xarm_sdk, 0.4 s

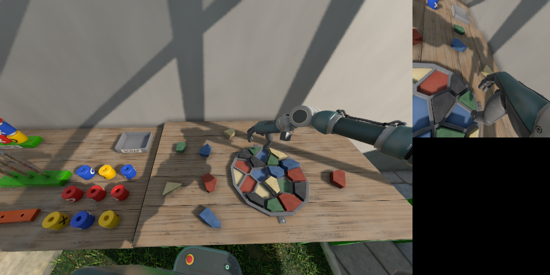R 567 -162 65, -1 0 -100, 52 85 -1, 55, tips 15 11 124, 23 81 125, 6 81 125, -10 40 64, -21 39 59. Base. Camera 131 7 550, 66 10 -74, 15 -99 0
arm.set_servo_cartesian([567.2, -162.3, 65.3, -179.3, -0.6, 148.5])
arm.set_gripper_position(483)
arm.move_thumb(14.9, 11.4, 124.1)
arm.move_index(23.1, 81.3, 125.2)
arm.move_middle(6.3, 80.7, 124.8)
arm.move_ring(-10.0, 40.0, 63.8)
arm.move_little(-21.4, 39.0, 58.9)
base.move(0.0, 0.0, 0.0)

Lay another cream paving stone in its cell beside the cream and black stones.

arm.set_servo_cartesian([645.5, -64.4, 57.6, -179.5, -0.2, 130.1])
arm.move_thumb(14.8, 12.1, 124.1)
arm.move_index(24.1, 81.3, 125.2)
arm.move_middle(6.3, 80.8, 124.7)
arm.move_ring(-10.0, 40.0, 65.8)
arm.move_little(-21.1, 39.0, 59.1)
